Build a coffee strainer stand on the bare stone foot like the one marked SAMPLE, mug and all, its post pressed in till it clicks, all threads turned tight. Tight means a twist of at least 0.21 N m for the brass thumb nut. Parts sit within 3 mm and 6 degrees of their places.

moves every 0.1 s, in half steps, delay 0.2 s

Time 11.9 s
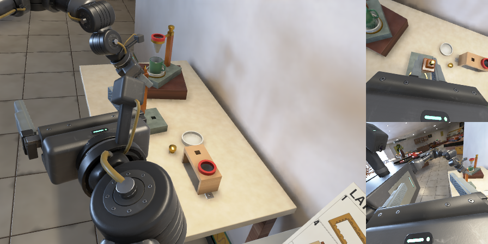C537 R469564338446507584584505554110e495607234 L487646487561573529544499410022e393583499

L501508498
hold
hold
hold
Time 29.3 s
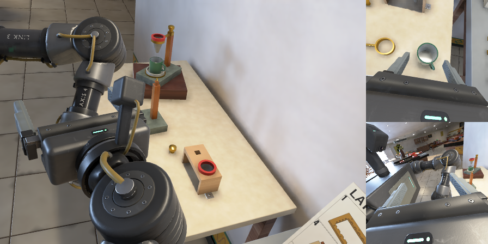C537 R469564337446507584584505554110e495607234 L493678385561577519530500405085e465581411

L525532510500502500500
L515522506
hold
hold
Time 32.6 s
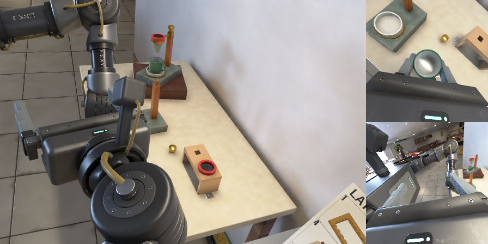C537 R469564337446507584584505554110e495607234 L484671447536577553583500444057e455568445

L467486611502462501500
L466488608502464501500
L469486608500466500500
L472490597500468500500
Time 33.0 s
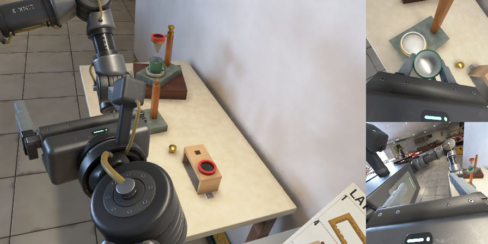C537 R469564338446507584584505554110e495607234 L478669469521577561595500467057e447568460

L478502570500476500500
L488516538500486500500
L495520514
L499516502
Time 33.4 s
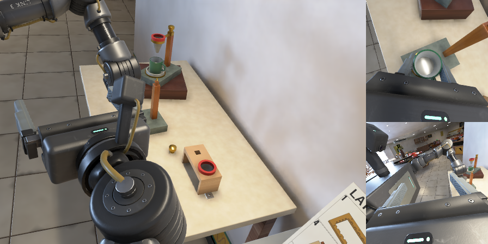C537 R469564338446507584584505554110e495607234 L473669484510577563599500484057e441569468

L501508498
hold
hold
hold
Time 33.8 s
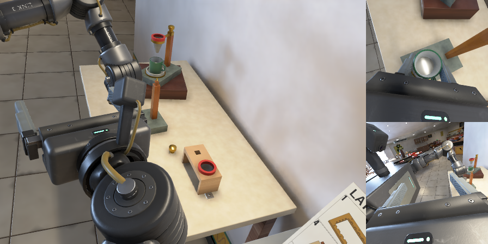C537 R469564338446507584584505554110e495607234 L474671484510577563599500485057e441571468

hold
L500508500
L502516501
L502522501502500501500
L502520501e512516489
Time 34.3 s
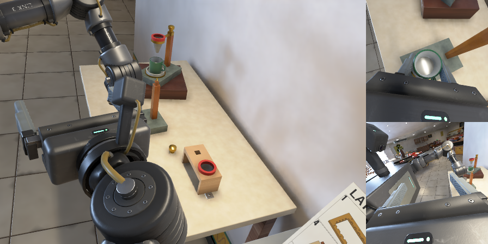C537 R469564337446507584584505554110e495607234 L474673484510577563599500485057e441572468

L500518500e507510493
L498516499500500500519
L498510499
hold
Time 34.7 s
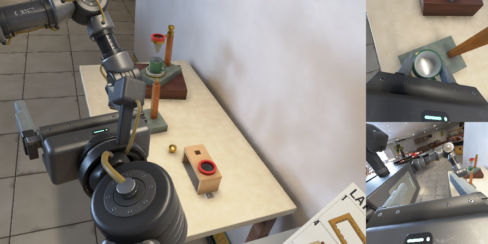C537 R469564337446507584584505554110e495607234 L474677485509577563599501485057e443575467

hold
hold
hold
hold
hold
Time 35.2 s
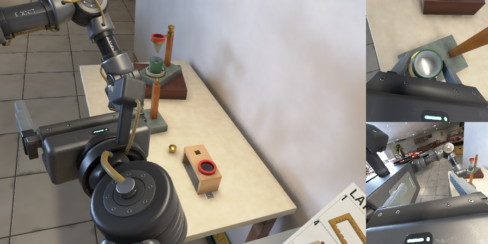C537 R469564337446507584584505554110e495607234 L474677484509577563599501485076e443575467

hold
L498476482
L495454462
L494434445
L493432439498498499500
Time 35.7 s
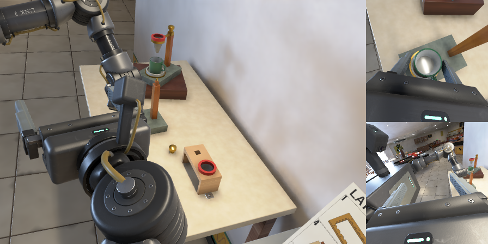C537 R469564338446507584584505554110e495607234 L473673481509577563599501485076e444572465

L497440437493488500500e508440467
L502456441483480500500e507438461
L508472440476472503500e503452471
L509484438473470501472e498476489
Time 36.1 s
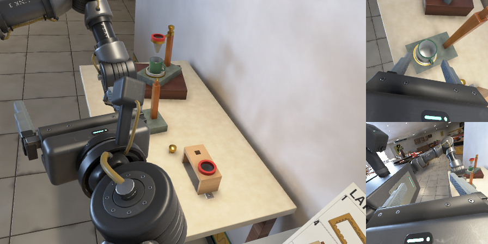C537 R469564337446507584584505554110e495607234 L473661469506580560600499491076e445561459

L510496436471468499500e499494497
L512502438472468498500
L513510439473468496500
L513514436473470493500
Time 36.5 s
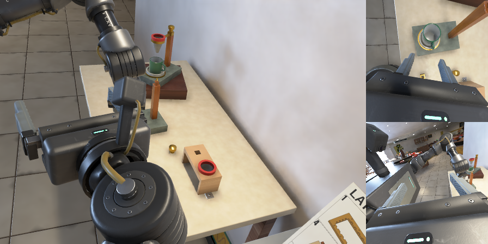C537 R469564338446507584584505554110e495607234 L475660457495590544599500513048e445557457

L513520436473470493500
L513526439474470492500
L513544446476472493500
L511562456480478494500
